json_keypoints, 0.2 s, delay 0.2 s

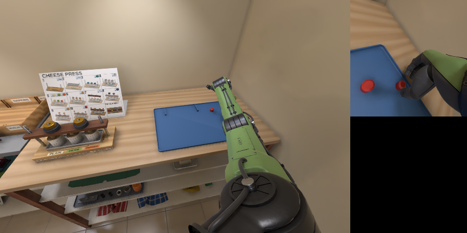R 445 -718 910, -12 1 -99, -6 -100 0, 32, tips 15 23 124, 23 70 125, 6 70 125, -10 40 66. Base. Head -38 41. Camera 116 -52 1431, 59 -46 -66, -61 -79 0
{"arm": {"points": [459.8, -719.0, 1029.4, 446.6, -691.9, 910.4, 443.4, -744.3, 910.4], "thumb": [15.2, 23.0, 124.3], "index": [23.3, 70.4, 125.3], "middle": [6.2, 70.4, 125.1], "ring": [-10.0, 40.4, 65.8]}, "base": [0.0, 0.0, 0.000], "head": [-0.661, 0.721]}

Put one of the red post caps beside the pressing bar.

{"arm": {"points": [460.1, -715.8, 1020.1, 446.9, -691.5, 901.0, 443.6, -738.1, 901.0], "thumb": [15.3, 27.6, 123.9], "index": [23.3, 67.5, 125.1], "middle": [6.2, 67.5, 124.9], "ring": [-9.9, 40.4, 65.9]}, "head": [-0.658, 0.722]}
